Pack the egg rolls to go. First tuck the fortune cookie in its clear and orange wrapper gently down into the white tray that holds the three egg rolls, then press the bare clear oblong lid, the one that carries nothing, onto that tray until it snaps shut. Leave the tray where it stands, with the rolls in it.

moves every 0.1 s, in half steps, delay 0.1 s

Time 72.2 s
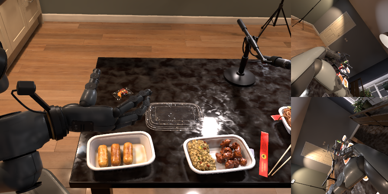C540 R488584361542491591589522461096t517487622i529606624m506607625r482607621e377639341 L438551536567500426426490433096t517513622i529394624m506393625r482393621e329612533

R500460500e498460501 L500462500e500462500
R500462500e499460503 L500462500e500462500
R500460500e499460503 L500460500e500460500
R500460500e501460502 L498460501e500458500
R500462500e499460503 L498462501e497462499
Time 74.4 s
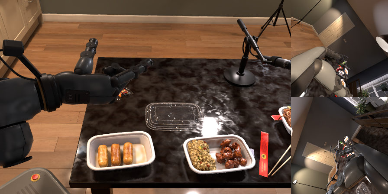C540 R489567361542491591589523461070t517487622i529605624m506543578r487540568e377620343 L438534537567500426426490433096t517513622i529394624m506393625r482393621e328594532

R507512514511498508500
R515524528521494514500
R521536539529492521500
R523546544536494526500
R524554550543496529500
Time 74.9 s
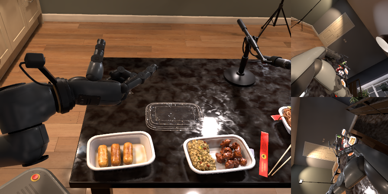C540 R492573368539480590587540471071t517487622i529605624m506544575r487540567e377622344 L438534537567500426426490433096t517513622i529394624m506393625r482393621e328594532

R524558555548498531500
R525560559553500536500
R525560564556500538500e487500509
R523560565558504537500e480482483
R519560562558506537500e484474470
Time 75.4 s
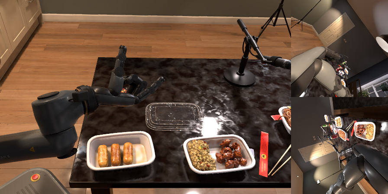C540 R500589384550452572568573501071t517487622i529605624m506544575r487540567e375625351 L438534537567500426426490433096t517513622i529394624m506393625r482393621e328594532

R515558562559508539500e496470459
R510558562557508540500e511472451
R507558564557510540500e523480454
R505556565557510540500e546476442
R502552567557510540500
